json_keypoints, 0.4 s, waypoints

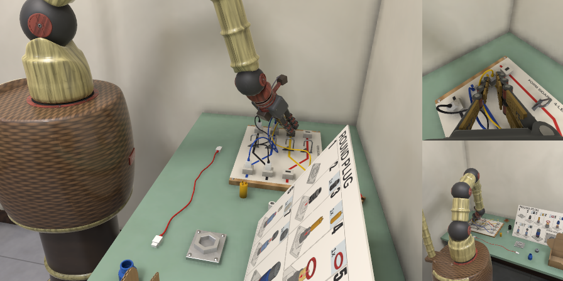R 677 187 51, 52 49 -70, 69 -72 1, 17. Camera 468 -887 531, -4 89 -45, 100 4 0
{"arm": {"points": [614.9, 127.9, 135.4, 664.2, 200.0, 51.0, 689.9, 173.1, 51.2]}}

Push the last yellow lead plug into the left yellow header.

{"arm": {"points": [617.6, 130.4, 127.2, 669.6, 192.6, 38.2, 683.3, 178.1, 38.3]}}
